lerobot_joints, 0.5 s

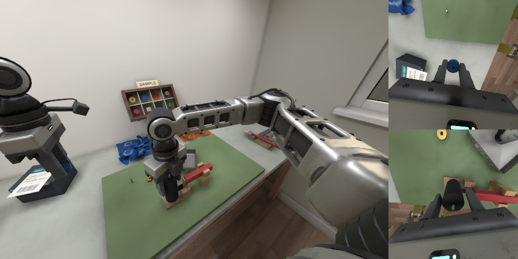R joints 94 36 -93 115 92 -88 54, 379 -105 922, 0 0 -100, 41 -91 0, 56. L joints 129 25 -126 90 126 -76 136, 470 128 1027, 0 0 -100, -100 5 0, 28. Torso joints 372. Base. Camera 119 -44 1269, 75 -42 -51, -49 -87 0
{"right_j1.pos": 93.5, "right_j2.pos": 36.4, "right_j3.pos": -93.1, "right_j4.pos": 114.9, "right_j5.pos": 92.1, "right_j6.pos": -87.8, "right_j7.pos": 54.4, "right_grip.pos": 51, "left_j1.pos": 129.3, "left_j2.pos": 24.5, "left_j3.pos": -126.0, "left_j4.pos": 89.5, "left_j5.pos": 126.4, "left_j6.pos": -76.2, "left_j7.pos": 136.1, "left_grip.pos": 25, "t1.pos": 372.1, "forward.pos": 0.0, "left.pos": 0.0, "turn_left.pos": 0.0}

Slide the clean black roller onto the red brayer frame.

{"right_j1.pos": 96.3, "right_j2.pos": 36.4, "right_j3.pos": -90.4, "right_j4.pos": 114.6, "right_j5.pos": 95.9, "right_j6.pos": -90.8, "right_j7.pos": 54.2, "right_grip.pos": 51, "left_j1.pos": 129.3, "left_j2.pos": 24.5, "left_j3.pos": -126.0, "left_j4.pos": 89.5, "left_j5.pos": 126.4, "left_j6.pos": -76.2, "left_j7.pos": 136.1, "left_grip.pos": 20, "t1.pos": 372.2, "forward.pos": -0.1, "left.pos": 0.0, "turn_left.pos": 0.0}
